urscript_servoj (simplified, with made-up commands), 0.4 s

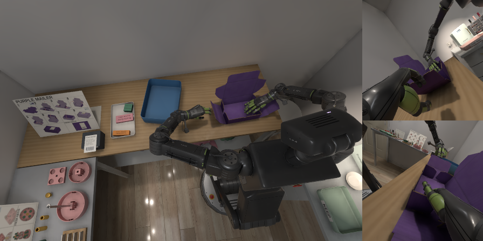R joints 74 40 -114 68 -30 58 91, 433 -171 8, -28 15 -95, 2 99 16, 0, tips 56 104 74, 22 116 120, 4 122 122, -14 118 118, -37 118 91. L joints 73 64 -113 88 8 49 51, 425 203 92, 13 -61 -78, -17 76 -63, 42, tips 15 -18 124, 24 -76 126, 6 -75 125, -10 -41 66, -21 -39 59. Torso joints 461. Base. Camera -61 403 1130, 41 -3 -91, -14 -99 -3
right: servoj([1.2974, 0.6953, -1.9816, 1.1838, -0.5230, 1.0101, 1.5800])
right: rq_move(255)
right: set_thumb([0.056, 0.104, 0.074])
right: set_index([0.022, 0.116, 0.120])
right: set_middle([0.004, 0.122, 0.122])
right: set_ring([-0.014, 0.118, 0.118])
right: set_little([-0.037, 0.118, 0.091])
left: servoj([1.2677, 1.1116, -1.9742, 1.5346, 0.1348, 0.8636, 0.8920])
left: rq_move(143)
left: set_thumb([0.015, -0.018, 0.124])
left: set_index([0.024, -0.076, 0.126])
left: set_middle([0.006, -0.075, 0.125])
left: set_ring([-0.010, -0.041, 0.066])
left: set_little([-0.021, -0.039, 0.059])
set_torso([0.461])
set_base([0.000, 0.000, 0.0000])

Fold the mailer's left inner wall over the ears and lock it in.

right: servoj([1.2776, 0.6621, -1.9846, 1.1192, -0.5070, 1.0625, 1.5835])
right: set_thumb([0.056, 0.104, 0.075])
right: set_index([0.022, 0.118, 0.119])
right: set_ring([-0.014, 0.118, 0.117])
right: set_little([-0.038, 0.120, 0.089])
left: servoj([1.1593, 0.9272, -1.9030, 1.4255, 0.2498, 0.9698, 0.7833])
set_torso([0.460])
set_base([0.000, 0.000, -0.0004])
